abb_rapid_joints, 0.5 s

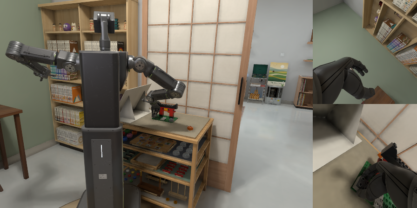R joints 7 60 -42 112 14 -67 83, 410 -324 47, -7 5 -100, 87 -49 -9, 26, tips 12 20 104, 20 59 105, 5 58 105, -9 35 47, -18 35 43. L joints 39 108 -69 118 -14 -54 123, 440 600 345, 54 45 -71, -55 -45 -71, 41, tips 13 -12 104, 20 -66 105, 5 -66 105, -8 -33 55, -18 -33 50. Torso joints 769. Base. Camera -1232 -242 578, 97 -6 -25, -5 -100 3
T_ROB_R: MoveAbsJ [6.7,59.6,-42.4,112.5,14.4,-66.9,82.7], vmax, fine, tool0;
T_ROB_R: g_MoveTo 26.3;
T_ROB_R: Set_thumb [12.2,19.6,104.3];
T_ROB_R: Set_index [20.1,58.6,105.0];
T_ROB_R: Set_middle [4.8,58.5,105.0];
T_ROB_R: Set_ring [-8.7,35.4,46.7];
T_ROB_R: Set_little [-18.2,34.9,42.7];
T_ROB_L: MoveAbsJ [39.1,108.1,-69.1,117.5,-14.3,-53.9,123.3], vmax, fine, tool0;
T_ROB_L: g_MoveTo 41.1;
T_ROB_L: Set_thumb [12.5,-12.2,104.5];
T_ROB_L: Set_index [20.2,-65.8,105.4];
T_ROB_L: Set_middle [5.1,-66.1,105.1];
T_ROB_L: Set_ring [-8.2,-33.4,55.3];
T_ROB_L: Set_little [-18.0,-32.5,50.3];
Set_torso [769.0];
Set_base [0.0,0.0,0.0];

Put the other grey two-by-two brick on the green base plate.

T_ROB_R: MoveAbsJ [6.7,59.3,-42.7,112.0,13.7,-66.7,82.2], vmax, fine, tool0;
T_ROB_R: g_MoveTo 11.8;
T_ROB_R: Set_thumb [14.7,41.7,97.2];
T_ROB_R: Set_index [18.8,48.2,102.2];
T_ROB_R: Set_middle [5.2,46.9,100.9];
T_ROB_R: Set_ring [-8.8,35.6,46.4];
T_ROB_R: Set_little [-17.9,34.8,42.6];
T_ROB_L: MoveAbsJ [39.1,108.1,-69.1,117.6,-14.3,-53.9,123.4], vmax, fine, tool0;
T_ROB_L: g_MoveTo 41.2;
T_ROB_L: Set_thumb [12.7,-12.0,104.5];
T_ROB_L: Set_little [-17.4,-32.4,49.8];
Set_base [0.1,0.2,0.0];
